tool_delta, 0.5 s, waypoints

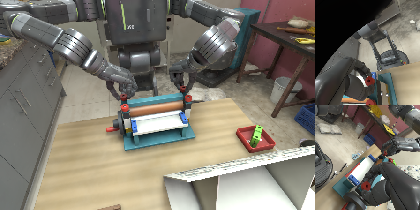R -126 369 490, -1 100 0, 91 0 41, 17, tips 13 32 123, 24 63 125, 7 65 125, -10 43 55, -22 42 51. L 91 369 536, -1 100 0, 55 0 -83, 17, tips 16 -30 124, 23 -63 125, 7 -62 125, -10 -43 56, -22 -41 51. Base. Camera 1429, -1 64 76, 100 1 0

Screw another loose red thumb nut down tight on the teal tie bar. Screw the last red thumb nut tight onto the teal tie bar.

R500498501499499488504t499498500i500502500m500503500r500499500l501500501 L501501502499501488505t500503500i500498500m500497500r500501500l501501501 B500499500
